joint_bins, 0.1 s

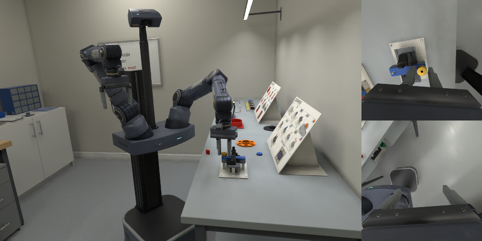R joints -4 -18 -8 106 -23 90 -4, 269 -344 328, 0 0 -100, 0 -100 0, 110. L joints -10 69 29 54 -47 76 -23, 597 -14 85, 0 0 -100, -91 -42 0, 33. Torso joints 499. Base. Camera 1302 -805 511, -76 60 -25, 63 78 -6

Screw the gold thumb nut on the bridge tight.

128 128 128 128 128 128 128 255 127 128 126 128 130 128 169 77 128 128 128 128
